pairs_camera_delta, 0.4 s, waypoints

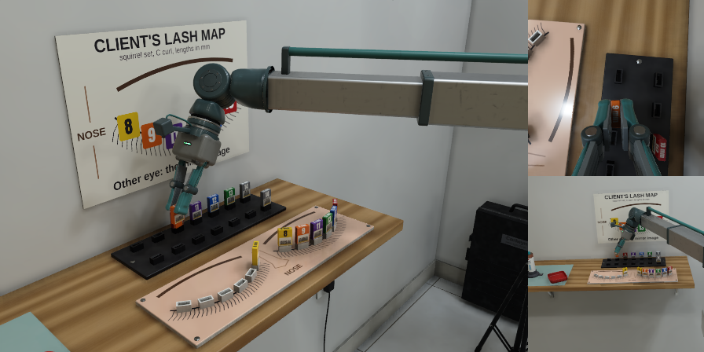R -155 52 865, -30 95 -8, -82 -21 54, 8. Camera 461, -1 -93 -37

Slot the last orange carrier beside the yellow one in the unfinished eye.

position x=+103 y=+30 z=-70 rotation rx=-0.5 ry=-13.9 rz=-5.4 grip=-8
